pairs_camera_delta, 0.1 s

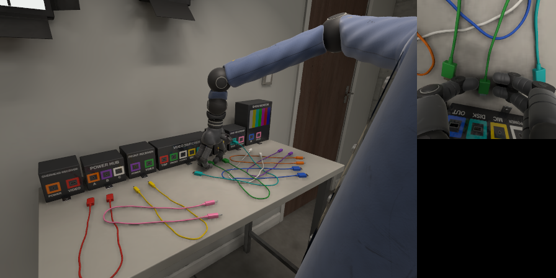R 11 111 964, -8 91 40, -69 24 -69, 25, tips 0 -26 159, 15 20 159, -15 23 160. Base. Camera 423, 0 -95 -33

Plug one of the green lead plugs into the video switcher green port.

position x=+0 y=+3 z=+0 rotation rx=-0.1 ry=+0.0 rz=+0.1 grip=-1 thumb thumb_x=+0 thumb_y=+2 thumb_z=+1 index index_x=+0 index_y=+0 index_z=+2 middle middle_x=+0 middle_y=-2 middle_z=+0 | base forward=+0 left=+0 turn_left=+0.0
